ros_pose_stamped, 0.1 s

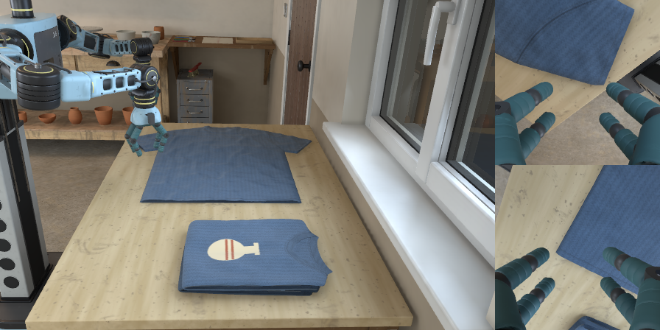R 451 -208 935, 0 0 -100, 86 52 0, 54, tips 19 -36 131, 19 34 131, -19 34 131, -19 -34 131. L 360 276 936, 0 0 -100, -66 -75 0, 53, tips 19 37 131, 19 -33 131, -19 -33 131, -19 33 131. Base. Camera 690 -1455 1450, 5 91 -41, 100 -4 3
right_pose: {position: {x: 0.4509, y: -0.2083, z: 0.9347}, orientation: {x: -0.491, y: -0.871, z: 0.000, w: 0.000}}
right_gripper: {position: 0.0536}
right_thumb: {thumb_x: 0.0186, thumb_y: -0.0362, thumb_z: 0.1306}
right_index: {index_x: 0.0186, index_y: 0.0336, index_z: 0.1308}
right_middle: {middle_x: -0.0186, middle_y: 0.0336, middle_z: 0.1308}
right_ring: {ring_x: -0.0186, ring_y: -0.0336, ring_z: 0.1308}
left_pose: {position: {x: 0.3601, y: 0.2756, z: 0.9356}, orientation: {x: -0.936, y: 0.353, z: -0.001, w: 0.002}}
left_gripper: {position: 0.0534}
left_thumb: {thumb_x: 0.0186, thumb_y: 0.0369, thumb_z: 0.1309}
left_index: {index_x: 0.0186, index_y: -0.0328, index_z: 0.1307}
left_middle: {middle_x: -0.0186, middle_y: -0.0328, middle_z: 0.1307}
left_ring: {ring_x: -0.0186, ring_y: 0.0327, ring_z: 0.1307}
base: {forward: 0.0000, left: 0.0000, turn_left: 0.000}

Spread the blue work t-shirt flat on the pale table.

right_pose: {position: {x: 0.4556, y: -0.2232, z: 0.9102}, orientation: {x: -0.561, y: -0.827, z: 0.001, w: 0.001}}
right_gripper: {position: 0.0596}
right_thumb: {thumb_x: 0.0186, thumb_y: -0.0372, thumb_z: 0.1306}
right_index: {index_x: 0.0186, index_y: 0.0376, index_z: 0.1308}
right_middle: {middle_x: -0.0186, middle_y: 0.0376, middle_z: 0.1308}
right_ring: {ring_x: -0.0186, ring_y: -0.0376, ring_z: 0.1308}
left_pose: {position: {x: 0.3599, y: 0.2507, z: 0.9101}, orientation: {x: -0.919, y: 0.393, z: 0.000, w: 0.001}}
left_gripper: {position: 0.0601}
left_thumb: {thumb_x: 0.0186, thumb_y: 0.0379, thumb_z: 0.1309}
left_index: {index_x: 0.0186, index_y: -0.0378, index_z: 0.1307}
left_middle: {middle_x: -0.0186, middle_y: -0.0378, middle_z: 0.1306}
left_ring: {ring_x: -0.0186, ring_y: 0.0377, ring_z: 0.1307}
